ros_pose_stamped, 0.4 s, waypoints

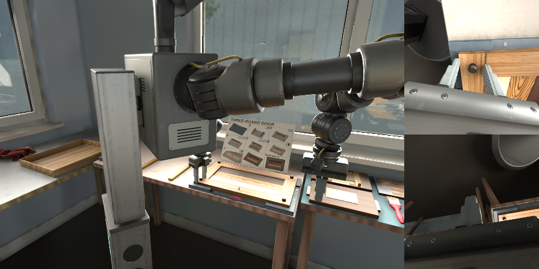R 380 -345 212, 0 0 -100, -59 81 0, 0. L 267 195 44, 0 0 -100, 94 35 0, 45. Base. Camera -206 -734 593, 44 85 -30, 89 -46 0
right_pose: {position: {x: 0.3801, y: -0.3447, z: 0.2118}, orientation: {x: -0.311, y: 0.950, z: 0.001, w: 0.001}}
right_gripper: {position: 0.0000}
left_pose: {position: {x: 0.2673, y: 0.1949, z: 0.0445}, orientation: {x: 0.570, y: 0.821, z: 0.000, w: 0.001}}
left_gripper: {position: 0.0448}
base: {forward: 0.0000, left: 0.0000, turn_left: 0.000}

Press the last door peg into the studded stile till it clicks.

right_pose: {position: {x: 0.3807, y: -0.3445, z: 0.2114}, orientation: {x: -0.312, y: 0.950, z: 0.001, w: 0.000}}
right_gripper: {position: 0.0001}
left_pose: {position: {x: 0.2705, y: 0.1979, z: 0.0534}, orientation: {x: 0.568, y: 0.823, z: 0.000, w: 0.000}}
base: {forward: 0.0001, left: 0.0000, turn_left: 0.000}
